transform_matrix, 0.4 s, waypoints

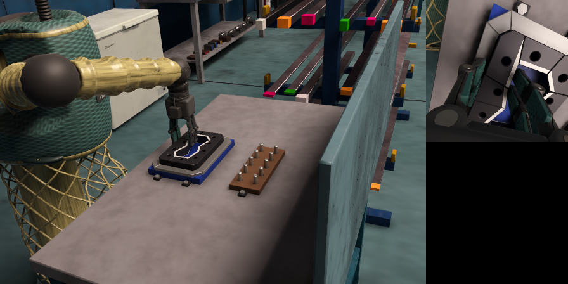R 540 -86 53, 0 0 -100, 100 -6 0, 47. Base. Camera 1035 -1237 687, -29 84 -47, 95 29 -8
matrix: 0.059 0.998 0.004 0.540 0.998 -0.059 0.003 -0.086 0.003 0.003 -1.000 0.053; gripper: 0.047
base: 0.000 0.000 0.000

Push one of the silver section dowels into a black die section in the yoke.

matrix: 0.059 0.998 0.003 0.540 0.998 -0.059 0.000 -0.086 0.000 0.003 -1.000 0.053; gripper: 0.062
